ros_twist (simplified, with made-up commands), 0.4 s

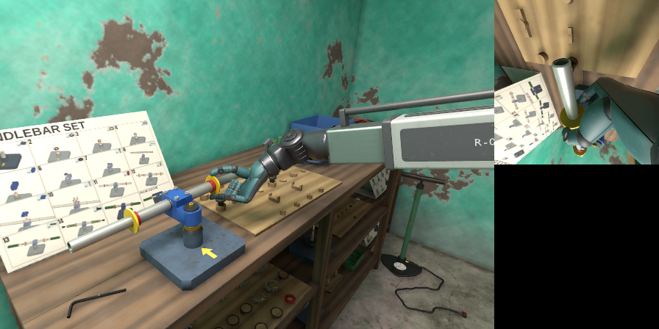R 684 337 114, 43 90 3, -1 4 -100, 27, tips 15 13 122, 15 78 123, 7 33 70, -8 28 65, -17 31 57. Base. Camera 83 650 433, 77 -53 -36, -56 -83 2

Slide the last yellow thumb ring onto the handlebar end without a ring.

twist: {linear: {x: 0.000, y: 0.000, z: 0.000}, angular: {x: 0.00, y: 0.00, z: 0.00}}
gripper: {position: 0.038}
thumb: {thumb_x: 0.000, thumb_y: -0.021, thumb_z: 0.000}
index: {index_x: 0.000, index_y: 0.026, index_z: -0.001}
middle: {middle_x: 0.000, middle_y: 0.004, middle_z: 0.016}
ring: {ring_x: -0.001, ring_y: 0.002, ring_z: 0.013}
little: {little_x: -0.002, little_y: 0.002, little_z: 0.006}
cmd_vel: {linear: {x: 0.000, y: 0.000}, angular: {z: 0.000}}
